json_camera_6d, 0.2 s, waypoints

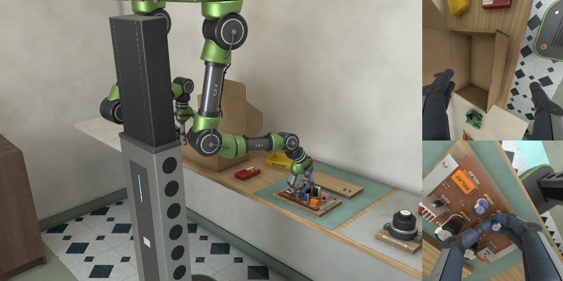R 360 208 1761, 1 93 37, -99 6 -15, 4, tips 0 -9 143, 12 11 145, -12 13 145. L -76 -44 2043, 41 67 62, -61 71 -35, 126, tips 0 75 145, 12 -74 147, -12 -74 147. Base. Camera 1721, -5 -93 -36
{"right": {"position": [0.360, 0.208, 1.761], "rotation": [0.159, 0.361, -0.919, -0.987, 0.064, -0.145], "gripper": 0.004, "thumb": [0.000, -0.009, 0.143], "index": [0.012, 0.011, 0.145], "middle": [-0.012, 0.013, 0.145]}, "left": {"position": [-0.076, -0.044, 2.043], "rotation": [0.675, 0.237, -0.699, -0.614, 0.706, -0.353], "gripper": 0.126, "thumb": [0.000, 0.075, 0.145], "index": [0.012, -0.074, 0.147], "middle": [-0.012, -0.074, 0.147]}, "base": [0.000, 0.000, 0.000]}

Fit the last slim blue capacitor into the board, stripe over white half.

{"right": {"position": [0.357, 0.221, 1.765], "rotation": [0.158, 0.360, -0.919, -0.987, 0.058, -0.148], "gripper": 0.000, "thumb": [0.000, 0.022, 0.121], "index": [0.012, -0.017, 0.130], "middle": [-0.012, -0.015, 0.131]}, "left": {"position": [-0.075, -0.044, 2.043], "rotation": [0.675, 0.238, -0.699, -0.615, 0.704, -0.354], "gripper": 0.126, "thumb": [0.000, 0.075, 0.145], "index": [0.012, -0.074, 0.147], "middle": [-0.012, -0.074, 0.147]}, "base": [0.000, 0.000, 0.000]}
